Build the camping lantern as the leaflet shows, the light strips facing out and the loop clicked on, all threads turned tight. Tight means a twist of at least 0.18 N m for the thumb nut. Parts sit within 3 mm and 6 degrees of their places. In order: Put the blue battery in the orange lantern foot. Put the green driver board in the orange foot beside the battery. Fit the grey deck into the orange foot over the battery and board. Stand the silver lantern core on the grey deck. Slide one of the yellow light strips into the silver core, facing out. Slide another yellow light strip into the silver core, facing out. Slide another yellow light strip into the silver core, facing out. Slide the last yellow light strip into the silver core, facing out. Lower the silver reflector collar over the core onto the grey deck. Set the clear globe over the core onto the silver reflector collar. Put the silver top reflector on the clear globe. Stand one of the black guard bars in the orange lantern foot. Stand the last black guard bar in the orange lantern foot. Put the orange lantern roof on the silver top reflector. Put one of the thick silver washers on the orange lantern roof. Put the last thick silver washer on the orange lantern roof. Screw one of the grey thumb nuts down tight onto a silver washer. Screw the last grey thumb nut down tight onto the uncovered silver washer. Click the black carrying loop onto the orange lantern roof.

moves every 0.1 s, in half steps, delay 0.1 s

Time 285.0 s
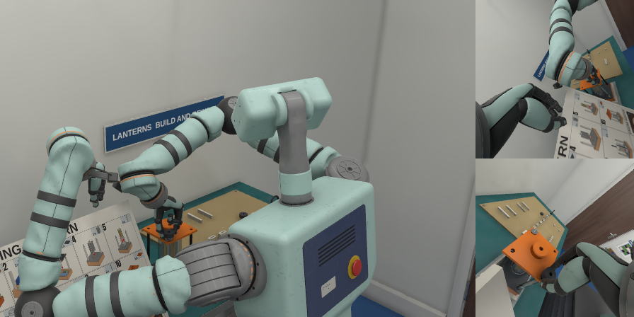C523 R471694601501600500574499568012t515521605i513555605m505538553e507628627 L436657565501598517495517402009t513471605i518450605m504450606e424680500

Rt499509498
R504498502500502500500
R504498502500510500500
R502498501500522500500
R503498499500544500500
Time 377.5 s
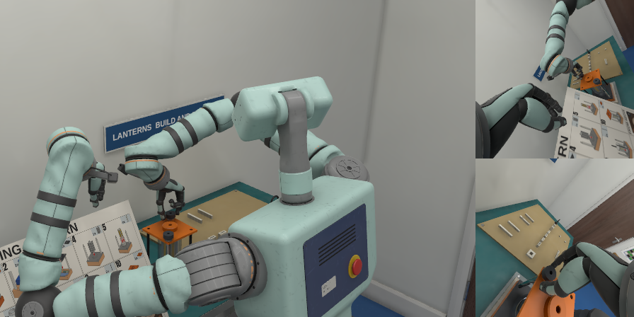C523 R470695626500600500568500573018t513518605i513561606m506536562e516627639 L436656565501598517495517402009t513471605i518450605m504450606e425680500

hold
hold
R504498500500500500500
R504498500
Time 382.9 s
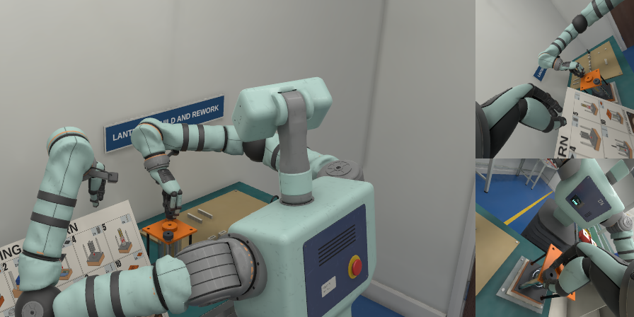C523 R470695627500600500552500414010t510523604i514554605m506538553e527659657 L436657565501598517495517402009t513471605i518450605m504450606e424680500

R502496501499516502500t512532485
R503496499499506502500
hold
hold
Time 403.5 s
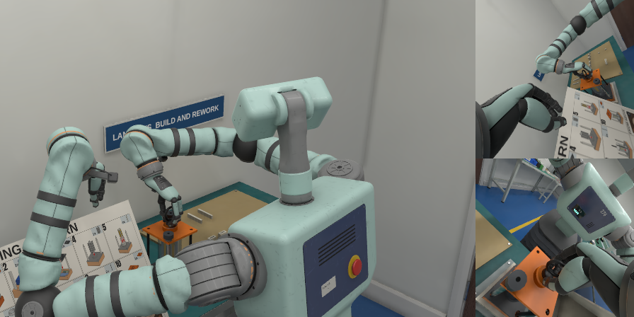C523 R470693613502600498572497431014t512525604i519553605m505550605e518655650 L436657565501598517495517402009t513471605i518450605m504450606e424680500

Rt500499500i500501500m500501500
Rt500499500i500502500m500502500
Rt500499500i500502500m500503500
Rt500498500i500503500m500503500
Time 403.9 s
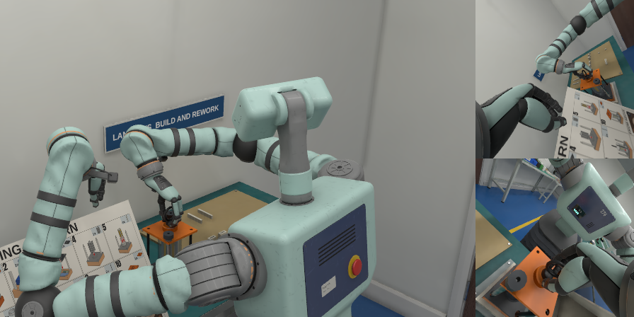C523 R470693613502600498572497431018t512523604i520555606m505552606e518655650 L436657565501598517495517402009t513471605i518450605m504450606e424680500

R504492502501500503500t500496500i500504500m500507500
R506486502i500502500
R506484501501500503500t501498500i500501500m500504500
R506488501501500503500
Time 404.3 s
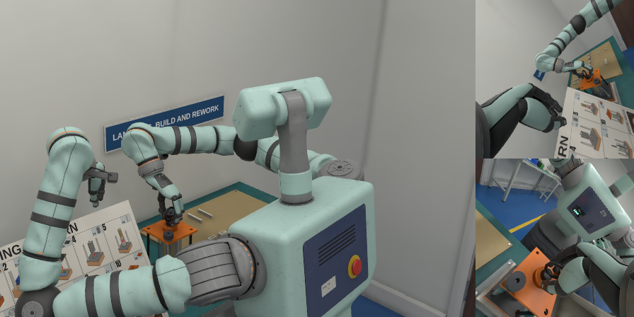C523 R470691613501600499572499431026t512520604i520558606m505559606e519654651 L436657565501598517495517402009t513471605i518450605m504450606e424680500

R504492502
hold
hold
hold
hold
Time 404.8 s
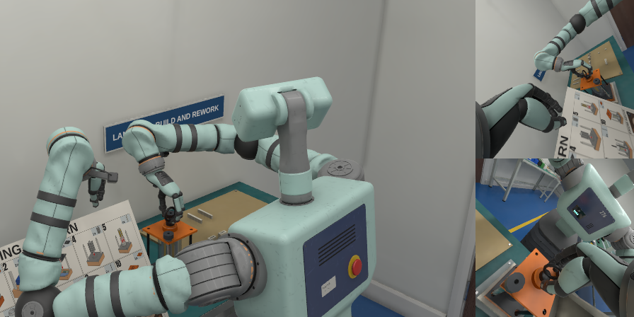C523 R470690614500600499572499431026t513520604i520558606m505559606e519653651 L436657565501598517495517402009t513471605i518450605m504450606e424680500

Rt500505500i500494500m500494500
R504498500502502501500
Rt500505500i500494500m500494500
R504498500500498500500t500504500i500494500m500494500
Rt500504500i500494500m500494500
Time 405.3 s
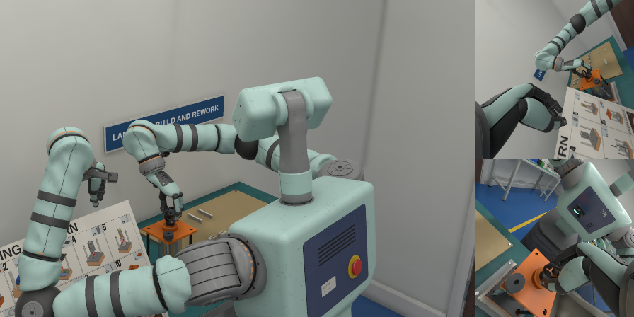C523 R471691614500600500572500431015t513525604i520552606m505553606e519654651 L436657565501598517495517402009t513471605i518450605m504450606e424680500

Rt500504500i500494499m500494499
Rt500504500i500493499m500494499
Rt499504500i500494500m500494500
Rt499504500i500498500m500495500
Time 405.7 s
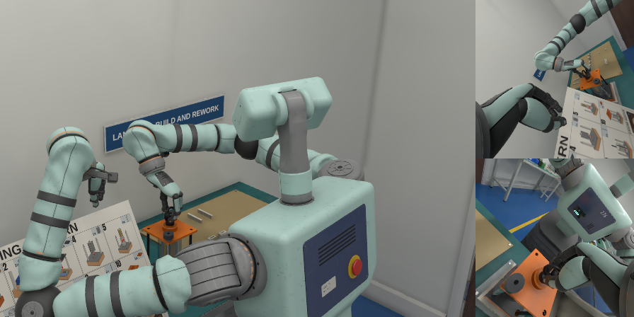C523 R471690613500600500573500431003t513530604i520545606m506546606e519653651 L436656565501598517495517402009t513471605i518450605m504450606e424680500

Rt500504500i500501499
R501504503t500505500i500502499
R501510503t500505500
R501514503t500504498i499495499m499495498
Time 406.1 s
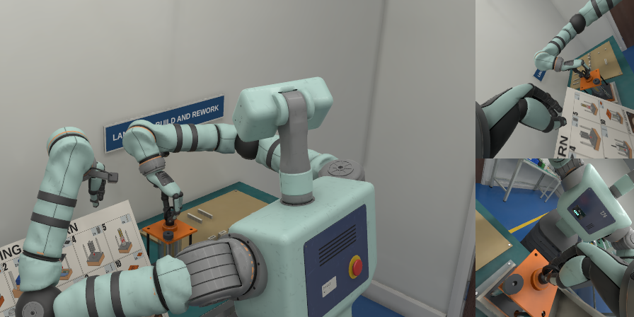C523 R471690613500600499573499431000t513533605i520545605m506545606e519653651 L436656565501598517495517402009t513471605i518450605m504450606e424680500

R499518502502500501500t501507497i499492499m499494497e497518497
R499522502t501508496m499493497
R498524504t501507498m500494498
hold
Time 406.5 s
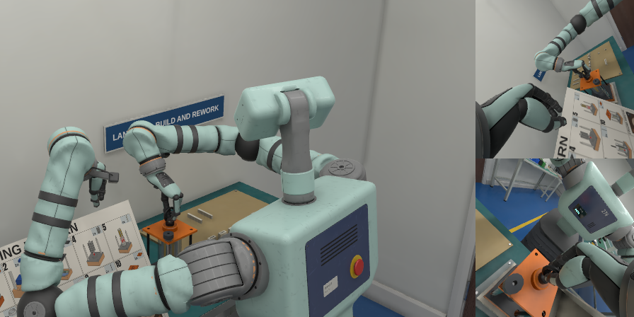C523 R471691613499600500573500431000t513533604i520542606m505543605e519655651 L437656565501598517495517402009t513471605i518450605m504450606e425680500

hold
hold
R499512506
R500500504
R500490504
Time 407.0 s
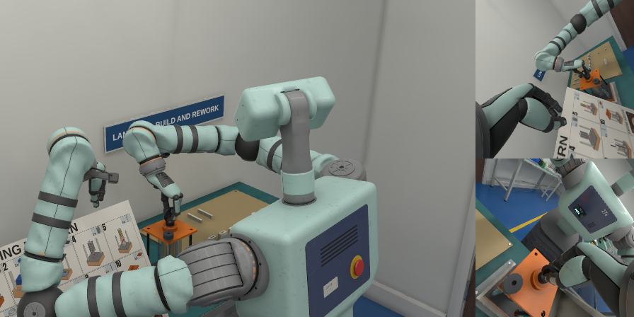C523 R471691613500600500573500431000t514533605i521542605m506544606e519654651 L436657565501598517495517402009t513471605i518450605m504450606e425680500

R502482505
R504480502t500506498m499495498
R505484498t500506498i499496498
Rt501508497i498495498m499496498
